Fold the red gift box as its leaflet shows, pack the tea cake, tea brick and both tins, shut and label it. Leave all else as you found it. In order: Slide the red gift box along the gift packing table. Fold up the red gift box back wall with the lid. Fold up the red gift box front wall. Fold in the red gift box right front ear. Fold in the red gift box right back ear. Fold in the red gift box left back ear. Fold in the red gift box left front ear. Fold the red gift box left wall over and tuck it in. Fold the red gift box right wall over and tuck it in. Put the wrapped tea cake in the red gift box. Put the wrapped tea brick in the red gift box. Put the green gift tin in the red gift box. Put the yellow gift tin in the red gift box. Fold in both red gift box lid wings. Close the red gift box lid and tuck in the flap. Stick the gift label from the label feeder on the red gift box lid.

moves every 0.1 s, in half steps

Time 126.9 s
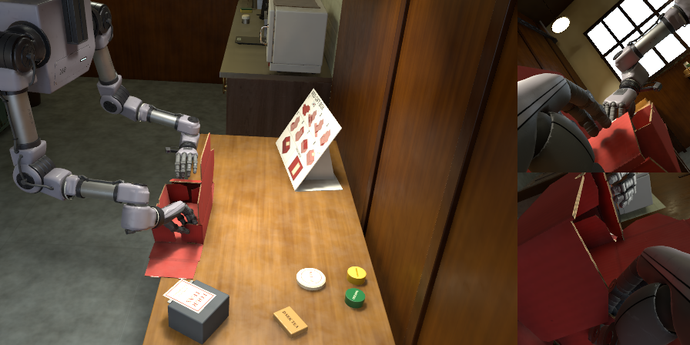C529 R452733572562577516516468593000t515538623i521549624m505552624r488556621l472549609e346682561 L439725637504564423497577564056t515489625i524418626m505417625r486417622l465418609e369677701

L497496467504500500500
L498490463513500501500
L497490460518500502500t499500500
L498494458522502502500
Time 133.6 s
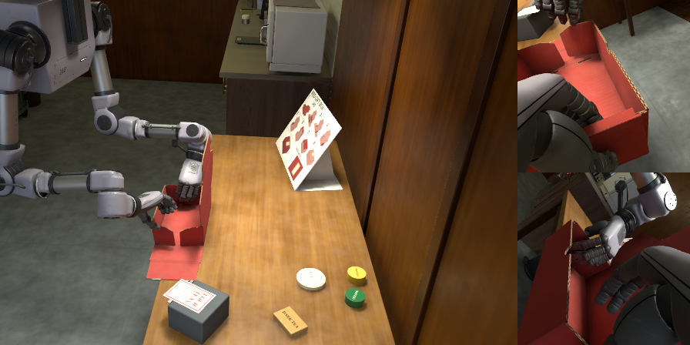C529 R433722568546586523523464590044t515517624i523576626m505576625r487576622l466577610e329680552 L439737626471596504496495600003t515461622i521444624m505442624r488440620l469439609e376679655

R417514525513496525500
R419524527513496525500 Lt504469484m500514492l499500500
R431534527513498527500
R439544525513502527500
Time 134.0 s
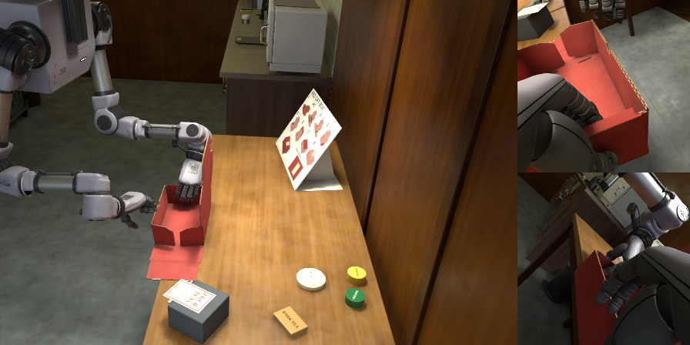C529 R413727575526591533529460587044t515517624i523576626m505576625r487576622l466577610e319678553 L438737626471596504496495600003t515461622i521444624m505442624r488440620l469439609e376679655

R461542520509504523500
R480534513506504516500
R501518506
R517504499
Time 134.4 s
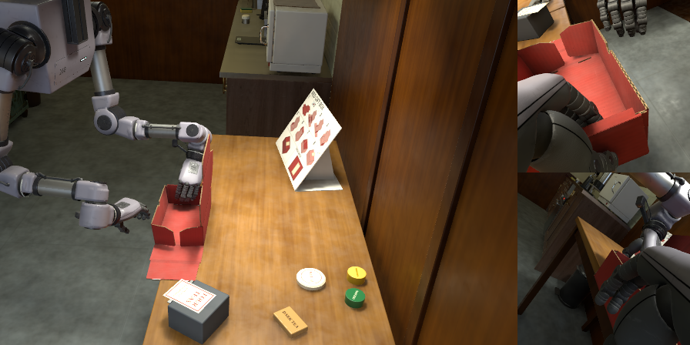C529 R407734578516591537536459584044t515517624i523576626m505576625r487576622l466577610e318678556 L439737626471596504496495600003t515461622i521444624m505442624r488440620l469439609e376679654

R523498498500500500500
R517498499
R513498499
R512498500
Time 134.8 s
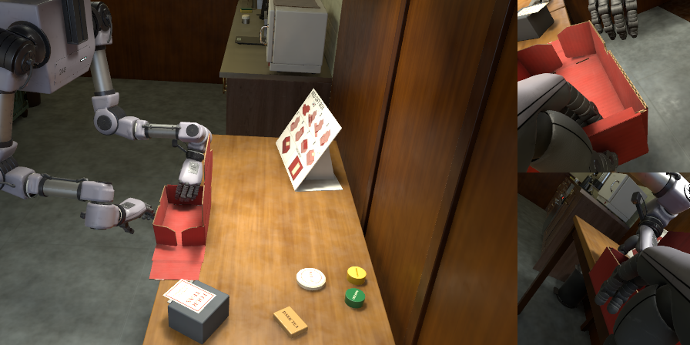C529 R411734578516591537536459584044t515517624i523576626m505576625r487576622l466577610e322679556 L439737626471596504496495600003t515461622i521444624m505442624r488441620l469439609e376679654

R510500499
R504500500
Lt503470485m500514492r500503499
R502500501
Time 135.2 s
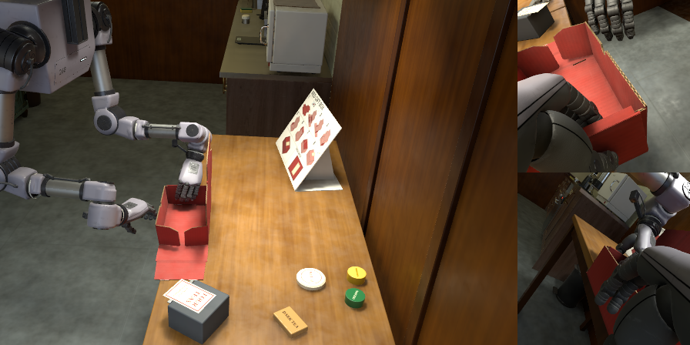C529 R413733578516591537536459584044t515517624i523576626m505576625r487576622l466577610e323680556 L439737626471596504496495600003t515461623i521443624m505443624r488442620l469439609e376679654

Rl500500499
hold
R498500499
R490500496l500501500 L497506501493502503500
R482502495 L498510503488502507500
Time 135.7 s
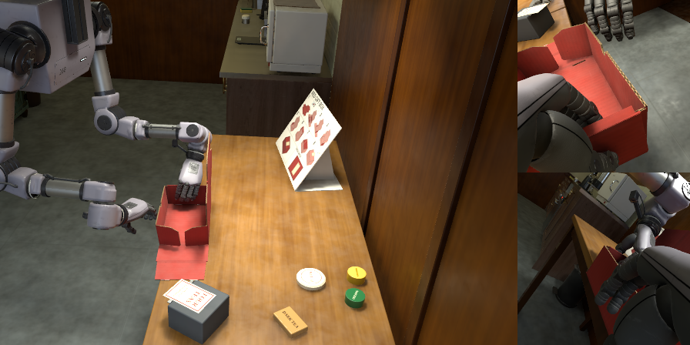C529 R412733578516591537536459584044t515517624i523576626m505576625r487576622l466577609e323679556 L438737626471596503496496600003t515461623i521444624m505443623r488442620l469439609e376679655

R479502496 L498514503486504510500
R481502497 L496518502488504511500
R487502499 L494522501491502511500
L493526503492502509500t504465480m500509497
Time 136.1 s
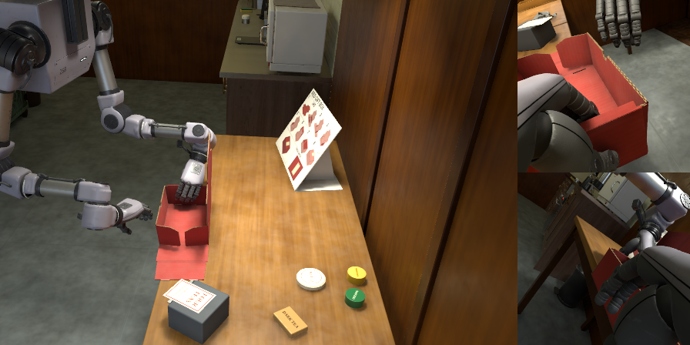C529 R409734577516591537536459584044t515517624i523576626m505576625r487576622l466577609e320678555 L439737626464593495498504600002t516461622i521443624m505444623r488443620l469439609e381679660

L492528502495502508500
L490530501497500508500
L489530498
hold
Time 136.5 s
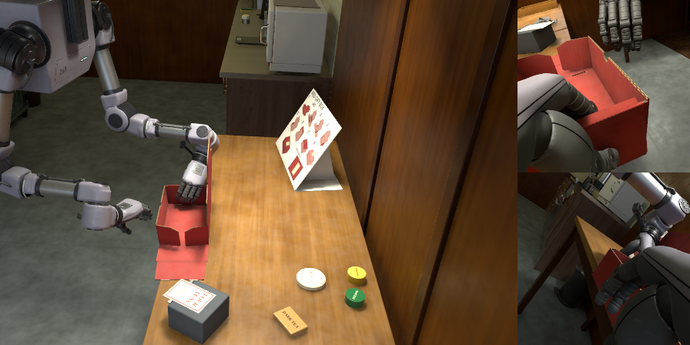C529 R409734577516591537536459584044t515517624i523576626m505576625r487576622l466577609e319678555 L439738627460591493499507600002t518459622i521442625m505442624r488442620l469439609e383679661

hold
L488528497502500501500
hold
R494498494
R493498493
hold
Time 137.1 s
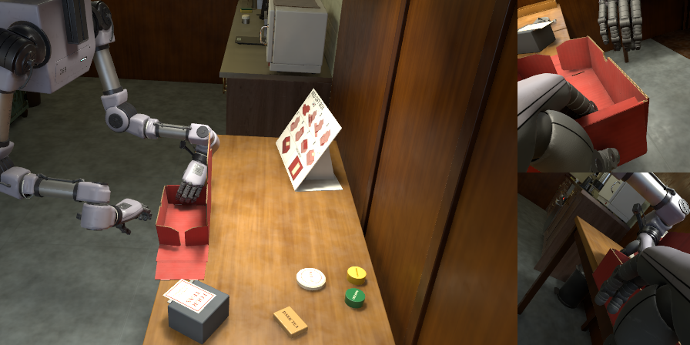C529 R408734577516591537536459584044t515517624i523576626m505576625r487576622l466577609e319678554 L439738627460591493500507600002t518459622i521442625m505442624r488442620l469439609e384679661

hold
L488528497502496501500
L489526498502484501500t502473486i499518492m500508497r500501500
L489526498502474501500t501480491i499514495m500506498r500500501l500499500
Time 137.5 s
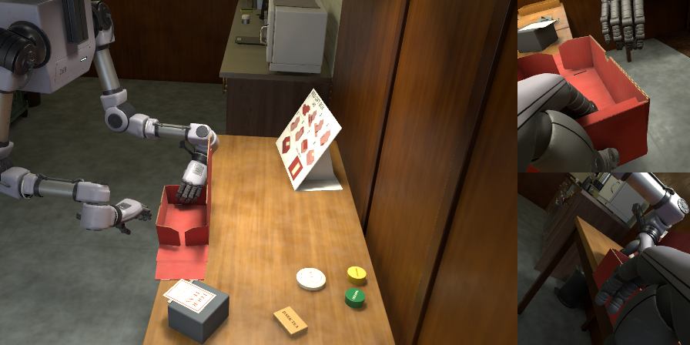C529 R408734577516591537536459584044t515517624i523576626m505576625r487576622l466577609e319678554 L439738627460591492495507600002t518459622i521442625m505442624r488442620l469439609e382679662

L489528498t500485494i499510496m500505498r500500501
L489528498499496502500t499488496i499508497m500504499
L489528498501504503500t499490497i499507497m500503499
L489526498501504503500t499491497i500506498l500499501
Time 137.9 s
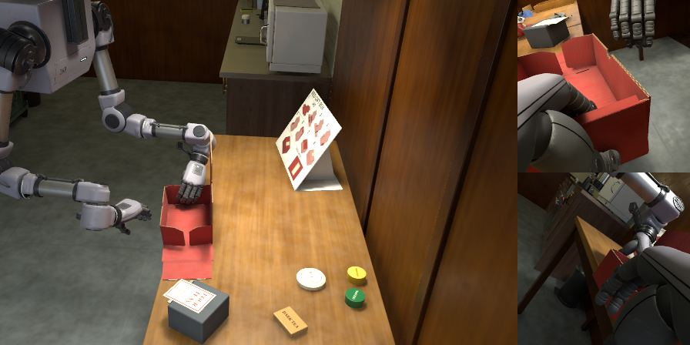C529 R408734577516591537536459584044t515517624i523576626m505576625r487576622l466577609e319678554 L439739626462592489490508599004t518461622i521442624m505442624r488441621l469438609e380680663

L488526500t499492498i500505499m500502500
L488526500t499493498
L487526499500500507500l500501500
Lt498493498i500504499l500502500
